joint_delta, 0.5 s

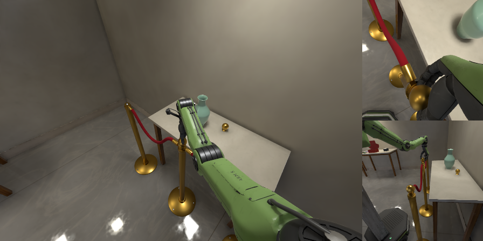R joints 51 2 50 -101 25, 612 -170 941, -54 25 -81, 71 -38 -59, 43, tips 5 18 123, 25 73 125, 7 78 126, -10 43 56. Torso joints 785. Base. Camera 131 -24 1546, 71 -21 -67, -28 -96 0

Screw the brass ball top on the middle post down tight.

R496504505496503527t506487501i499516500m500513500r500498505 B500500500
